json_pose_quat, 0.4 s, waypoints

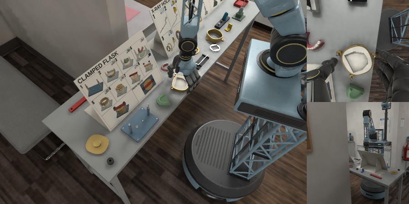R 429 1 38, -1 -1 -100, -95 31 1, 118, tips 0 -72 176, 30 69 178, 0 69 178, -30 69 178. Base. Camera 303 749 924, 20 -53 -83, -93 -36 0
{"arm": {"position": [0.429, 0.001, 0.038], "rotation": [0.005, 0.586, -0.811, 0.000], "gripper": 0.118, "thumb": [0.000, -0.072, 0.176], "index": [0.030, 0.069, 0.178], "middle": [0.000, 0.069, 0.178], "ring": [-0.030, 0.069, 0.178]}, "base": [0.000, 0.000, 0.000]}

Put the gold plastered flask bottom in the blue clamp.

{"arm": {"position": [0.429, 0.002, 0.026], "rotation": [0.003, 0.586, -0.810, 0.001]}}
